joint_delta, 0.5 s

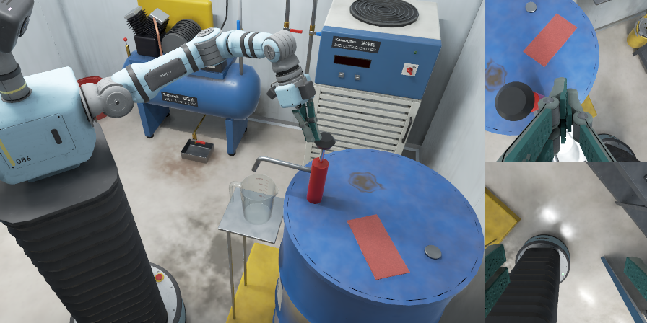R joints 70 0 45 0 -115 0, 552 -212 1126, 0 0 -100, 0 -100 0, 120. L joints 15 104 76 98 -77 8, 372 615 1311, 49 16 -86, 37 -93 4, 0. Torso joints 488. Camera 952 134 1943, -64 32 -70, 46 89 -1

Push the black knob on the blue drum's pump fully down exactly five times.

R499499502500499500501 L337620416563521508500
